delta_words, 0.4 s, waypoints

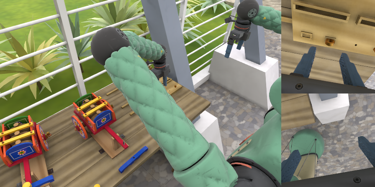R 474 532 911, 0 100 0, 73 0 68, 110. L 122 757 902, 13 98 -16, 75 1 66, 46. Base. Camera 833, 0 67 74, 100 0 0

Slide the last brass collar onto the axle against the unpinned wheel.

R right 0 L right 3 down 56 away 2 ccw 1 B500500500
